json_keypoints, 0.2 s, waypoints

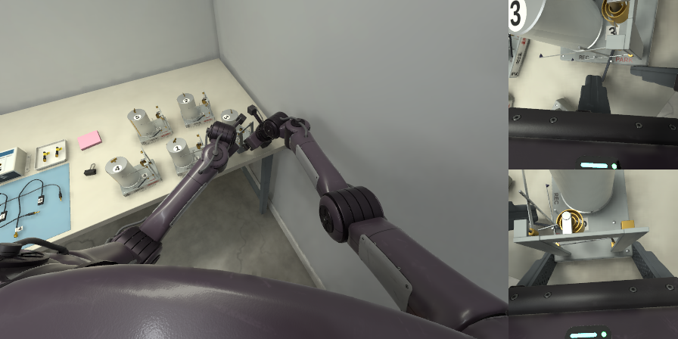R 666 134 18, 29 51 -81, 87 -49 0, 100. L 623 221 36, 51 22 -83, -43 -77 -47, 0. Camera 127 15 640, 55 10 -83, 18 -98 0
{"right": {"points": [630.9, 72.6, 114.8, 613.4, 163.4, 17.7, 718.1, 105.0, 18.2]}, "left": {"points": [560.8, 193.9, 135.7, 618.3, 212.9, 31.6, 626.9, 228.2, 41.1]}}

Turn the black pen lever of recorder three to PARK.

{"right": {"points": [630.8, 72.4, 115.4, 617.2, 160.8, 18.0, 714.1, 106.6, 18.5]}, "left": {"points": [560.1, 192.9, 135.9, 617.3, 211.5, 31.6, 626.2, 227.2, 41.3]}}
